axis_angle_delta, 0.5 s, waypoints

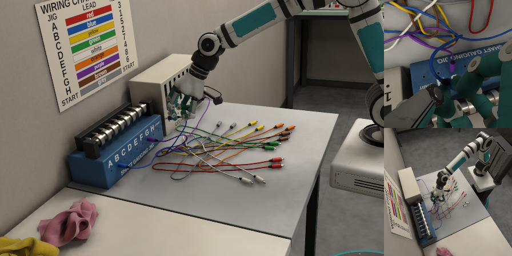R 640 241 125, 40 32 -86, 67 54 51, 18, tips 0 28 100, 26 -8 108, 11 4 141, -11 5 141, -26 -9 108. Camera -70 1227 666, 50 -75 -43, -85 -52 -8

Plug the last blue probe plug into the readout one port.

position: 3.1 -8.2 -3.8; rotation: -0.01 0.00 -1.00 27.8; gripper: 0.3; index: 0.0 0.0 0.0; middle: -1.8 -0.5 -1.0; ring: 1.8 -0.3 -1.0; little: 0.0 0.0 0.1
